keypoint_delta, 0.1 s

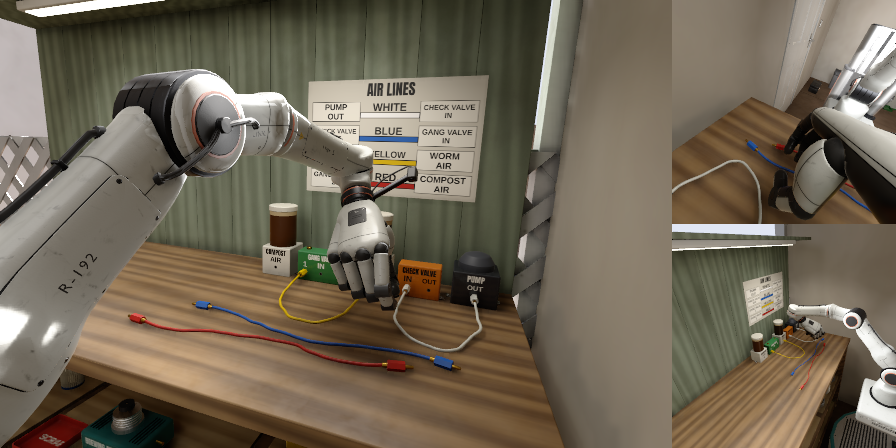R 110 253 588, 34 94 -8, -23 0 -97, 18, tips 24 39 155, 24 94 157, 9 62 105, -14 57 94, -30 55 84. Base. Camera 329, 1 19 98, 100 -4 0

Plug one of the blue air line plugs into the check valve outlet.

R524511486500500480492499492t500500500i500500500m500500500r500500500l500500500 B500500500
